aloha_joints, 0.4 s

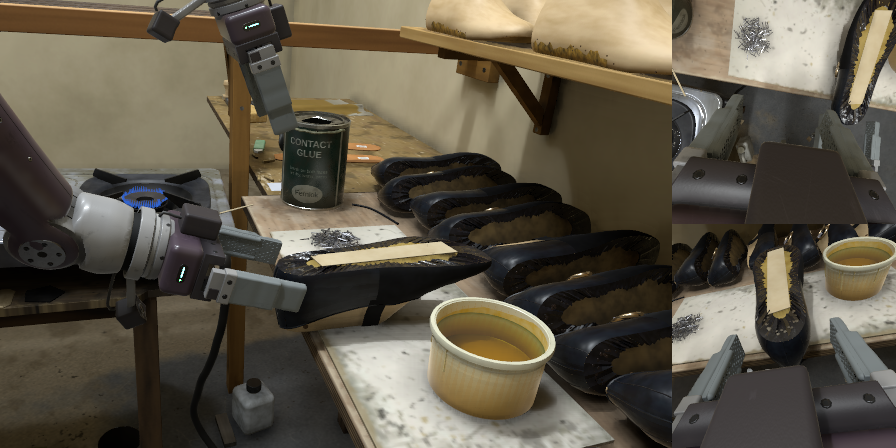R joints -43 27 91 32 -125 53 155, 541 60 595, 96 1 -29, 0 -100 -1, 94. L joints 2 18 26 83 1 31 -3, 562 206 734, 36 0 -93, 0 -100 0, 84. Torso joints 417. Camera 405 -473 878, 32 87 -38, 95 -31 8
[0.038, 0.315, 0.455, 1.454, 0.024, 0.547, -0.054, 0.90, -0.748, 0.470, 1.582, 0.558, -2.190, 0.917, 2.704, 1.00, 0.417]

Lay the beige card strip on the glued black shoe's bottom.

[0.136, 0.158, 0.556, 1.548, 0.064, 0.595, -0.184, 0.96, -0.815, 0.209, 1.604, 0.860, -2.104, 0.895, 2.707, 1.00, 0.418]
